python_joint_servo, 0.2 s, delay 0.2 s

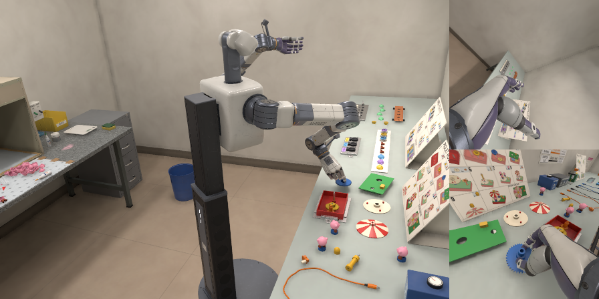R joints 82 16 -129 93 -115 94 29, 500 -201 60, 45 -17 -88, -35 -94 0, 9, tips 16 29 124, 15 63 125, 7 44 63, -10 41 57, -22 41 52. L joints 87 49 -44 130 -140 96 -15, 541 184 661, 82 -57 3, -54 -76 36, 96, tips 15 12 123, 21 -106 124, 4 -106 125, -13 -107 122, -28 -104 102. Torso joints 792. Base. Camera -666 -1398 990, 38 82 -42, 89 -45 -8
right.servo_j([1.431, 0.278, -2.257, 1.631, -2.010, 1.640, 0.514])
right.gripper.move(0.009)
right.move_thumb(0.016, 0.029, 0.124)
right.move_index(0.015, 0.063, 0.125)
right.move_middle(0.007, 0.044, 0.063)
right.move_ring(-0.010, 0.041, 0.057)
right.move_little(-0.022, 0.041, 0.052)
left.servo_j([1.517, 0.851, -0.760, 2.276, -2.449, 1.683, -0.260])
left.gripper.move(0.096)
left.move_thumb(0.015, 0.012, 0.123)
left.move_index(0.021, -0.106, 0.124)
left.move_middle(0.004, -0.106, 0.125)
left.move_ring(-0.013, -0.107, 0.122)
left.move_little(-0.028, -0.104, 0.102)
torso.move(0.792)
base.move(0.000, 0.000, 0.000)

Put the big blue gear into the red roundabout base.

right.servo_j([1.552, 0.466, -2.291, 2.043, -2.031, 1.740, 0.673])
right.gripper.move(0.000)
right.move_thumb(0.017, 0.039, 0.121)
right.move_index(0.017, 0.053, 0.122)
right.move_middle(0.007, 0.045, 0.062)
right.move_ring(-0.010, 0.043, 0.055)
right.move_little(-0.021, 0.041, 0.051)
left.servo_j([1.517, 0.850, -0.760, 2.275, -2.450, 1.684, -0.261])
